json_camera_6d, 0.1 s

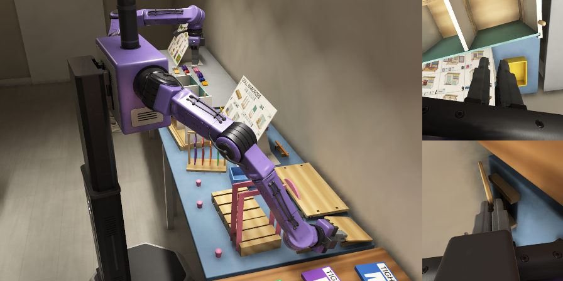R 418 308 1320, 79 14 60, -36 89 27, 6. L -74 -374 1931, 0 88 48, 10 -48 87, 14. Base. Camera 962, 1 -87 -49
{"right": {"position": [0.418, 0.308, 1.320], "rotation": [0.499, 0.427, -0.754, -0.363, 0.893, 0.265], "gripper": 0.006}, "left": {"position": [-0.074, -0.374, 1.931], "rotation": [-0.995, -0.049, 0.083, 0.096, -0.480, 0.872], "gripper": 0.014}, "base": [0.000, 0.000, 0.000]}

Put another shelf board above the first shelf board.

{"right": {"position": [0.422, 0.287, 1.298], "rotation": [0.499, 0.425, -0.755, -0.257, 0.905, 0.339], "gripper": 0.004}, "left": {"position": [-0.075, -0.374, 1.931], "rotation": [-0.995, -0.049, 0.083, 0.096, -0.480, 0.872], "gripper": 0.014}, "base": [0.000, 0.000, 0.000]}
